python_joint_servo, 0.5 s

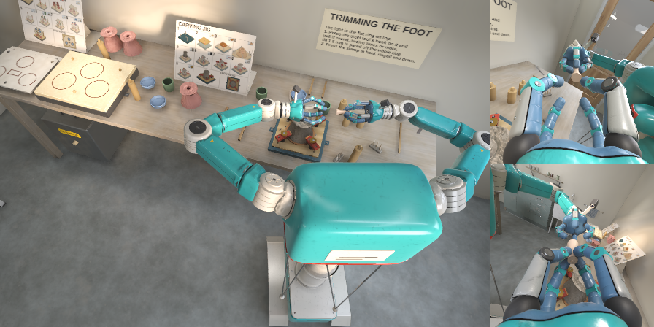R joints 59 60 -51 118 150 -25 47, 403 -35 328, 0 100 -3, 91 -1 -41, 9, tips 0 -10 123, 11 0 122, 0 12 123, -11 0 123. L joints 74 70 -73 117 12 28 -127, 411 61 324, 0 -100 -2, -36 -2 93, 38, tips 0 26 123, 26 0 123, 0 -25 123, -25 0 123. Torso joints 392. Base. Camera -386 348 1256, 52 0 -86, 0 -100 0
right.servo_j([1.021, 1.045, -0.882, 2.067, 2.618, -0.445, 0.823])
right.gripper.move(0.009)
right.move_thumb(0.000, -0.010, 0.123)
right.move_index(0.011, 0.000, 0.122)
right.move_middle(0.000, 0.012, 0.123)
right.move_ring(-0.011, 0.000, 0.123)
left.servo_j([1.286, 1.221, -1.274, 2.049, 0.214, 0.486, -2.219])
left.gripper.move(0.038)
left.move_thumb(0.000, 0.026, 0.123)
left.move_index(0.026, 0.000, 0.123)
left.move_middle(0.000, -0.025, 0.123)
left.move_ring(-0.025, 0.000, 0.123)
torso.move(0.392)
base.move(0.000, 0.000, 0.000)

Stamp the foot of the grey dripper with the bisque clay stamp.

right.servo_j([1.015, 0.985, -0.870, 2.060, 2.547, -0.415, 0.870])
right.gripper.move(0.000)
right.move_thumb(0.000, -0.002, 0.119)
right.move_index(0.001, 0.000, 0.117)
right.move_middle(-0.001, -0.001, 0.117)
right.move_ring(0.002, 0.000, 0.117)
left.servo_j([1.280, 1.181, -1.259, 2.049, 0.221, 0.451, -2.234])
